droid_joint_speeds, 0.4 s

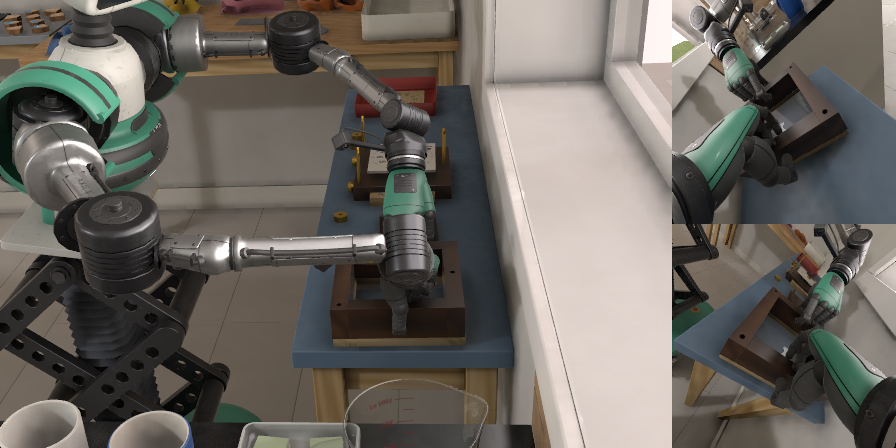R joints 83 59 -78 68 127 -82 -87, 536 -310 893, 0 12 -99, -1 99 12, 20, tips 16 23 106, 17 71 108, 6 44 74, -10 40 66, -21 39 60. L joints 99 6 -102 64 128 -45 -49, 534 -156 892, 0 -12 -99, -1 99 -12, 20, tips 16 -23 106, 17 -71 108, 7 -43 73, -10 -40 66, -22 -39 60. Torso joints 221. Base. Camera 570 -1276 1552, -10 88 -47, 99 8 -7

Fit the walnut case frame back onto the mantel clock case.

[0.00, 0.00, 0.00, 0.00, 0.00, 0.00, 0.00, 0.88, 0.001, 0.003, 0.000, 0.001, -0.017, 0.000, 0.000, 0.000, 0.000, 0.000, 0.000, 0.000, 0.000, 0.000, 0.000, 0.00, 0.00, 0.00, 0.00, 0.00, 0.00, 0.00, 0.89, 0.002, -0.010, 0.000, 0.003, 0.017, 0.000, 0.000, 0.000, -0.003, 0.000, 0.000, 0.000, 0.000, 0.000, 0.000, 0.000, 0.000, 0.000, 0.000]
